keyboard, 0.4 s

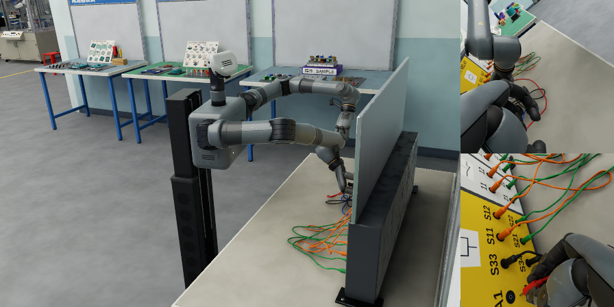R 477 796 1467, 89 25 -39, -44 70 -56, 0, tips 16 37 123, 24 58 127, 6 43 123, -14 43 56. L 464 731 1822, 0 100 1, 42 0 91, 14, tips 17 -25 108, 26 -67 109, 6 -43 75, -13 -40 66. Base. Camera 921, -2 39 92, 100 6 0

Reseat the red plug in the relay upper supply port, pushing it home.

R> d11 r2 s4 k1 e6 l2 L> x1
